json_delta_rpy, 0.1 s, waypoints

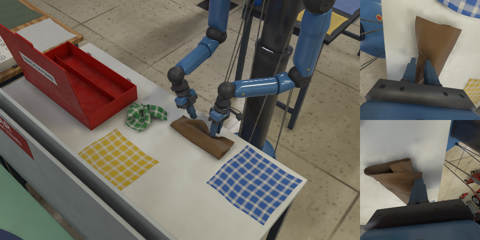R 358 -90 43, -9 43 -90, -99 0 10, 0. L 365 47 42, 20 0 -98, 98 1 20, 24. Base. Camera 1336 678 1305, -52 -45 -72, -68 74 3

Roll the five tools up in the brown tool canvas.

{"right": {"position": {"x": 0.4, "y": 0.4, "z": 1.0}, "rotation": {"roll": 0.5, "pitch": 0.7, "yaw": -0.1}}, "left": {"position": {"x": 0.6, "y": 8.1, "z": 33.8}, "rotation": {"roll": 0.3, "pitch": 0.7, "yaw": -0.5}, "grip": 0.36}, "base": {"forward": 0.2, "left": 0.0, "turn_left": 0.0}}
